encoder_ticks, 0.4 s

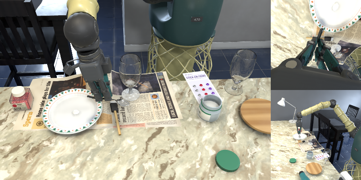R joints 145 29 4 80 -18 -65 -89, 820 -464 1054, 3 16 -99, -99 12 -1, 7. Torso joints 549. Camera 1397 -400 1612, -73 5 -68, 6 100 1
3697,2378,2097,2954,1838,1307,1040,7,549

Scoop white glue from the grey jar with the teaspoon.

3701,2296,2141,3016,1863,1352,1116,0,549
